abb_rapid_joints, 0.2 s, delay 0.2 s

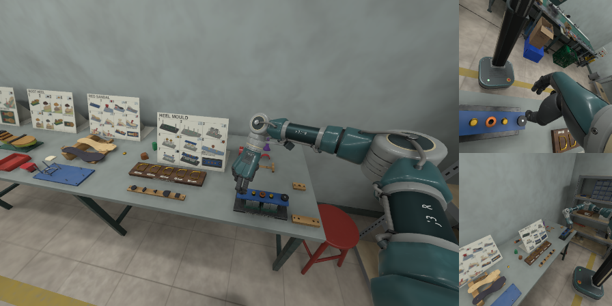R joints 94 39 -102 86 -51 86 80, 483 -99 206, 2 -1 -100, -79 62 -2, 46, tips 15 16 124, 24 77 126, 7 78 125, -10 40 66, -21 40 59. Torso joints 738. Base. Camera 138 -10 668, 75 -5 -66, -7 -100 0
MoveAbsJ [93.9,39.0,-101.7,86.2,-50.6,85.5,80.2], vmax, fine, tool0;
g_MoveTo 46.3;
Set_thumb [14.9,16.2,124.2];
Set_index [23.9,77.2,125.7];
Set_middle [6.9,77.8,125.5];
Set_ring [-10.1,40.3,65.9];
Set_little [-21.4,39.5,58.7];
Set_torso [738.1];
Set_base [0.0,0.0,0.0];

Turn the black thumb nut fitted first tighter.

MoveAbsJ [95.5,40.7,-101.1,89.4,-49.7,86.2,82.4], vmax, fine, tool0;
g_MoveTo 46.5;
Set_thumb [15.0,16.1,124.2];
Set_index [24.0,77.1,125.8];
Set_middle [6.6,78.3,125.7];
Set_ring [-9.9,40.2,65.6];
Set_little [-21.2,39.5,58.9];
